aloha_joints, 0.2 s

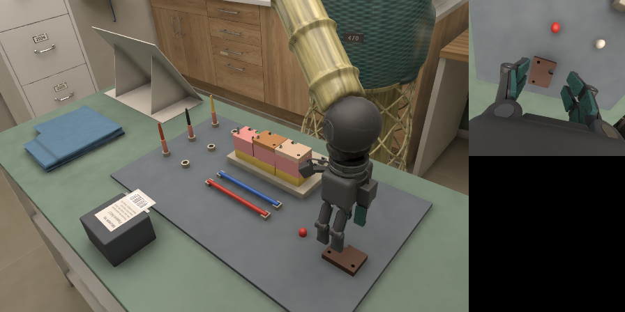R joints 119 -7 34 73 -32 -55 -29, 839 131 83, -1 0 -100, -96 29 1, 70. Torso joints 647. Base. Camera 1342 215 618, -70 -42 -58, -45 89 -10
[2.079, -0.118, 0.595, 1.272, -0.562, -0.959, -0.511, 0.62, 0.647, 0.000, 0.000, 0.000]

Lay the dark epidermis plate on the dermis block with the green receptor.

[2.044, -0.140, 0.588, 1.226, -0.564, -0.952, -0.513, 0.62, 0.647, 0.000, 0.000, 0.000]
